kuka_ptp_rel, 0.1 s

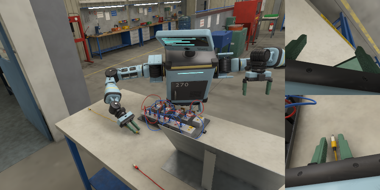R joints 101 88 -100 106 -28 33 -88, 472 -364 24, 48 72 -50, 84 -55 1, 26. L joints 138 77 -85 132 -77 100 -124, 372 336 207, 19 0 -98, 0 100 1, 110. Torso joints 419. Base. Camera 1287 -168 686, -88 -14 -45, -11 99 -10

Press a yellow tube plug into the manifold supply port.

R: PTP_REL {A1 -0.33, A2 -0.29, A3 -0.12, A4 -0.20, A5 0.45, A6 -0.26, A7 -0.63}
L: PTP_REL {A1 -0.06, A2 -0.03, A3 -0.04, A4 -0.11, A5 -0.06, A6 -0.03, A7 -0.08}
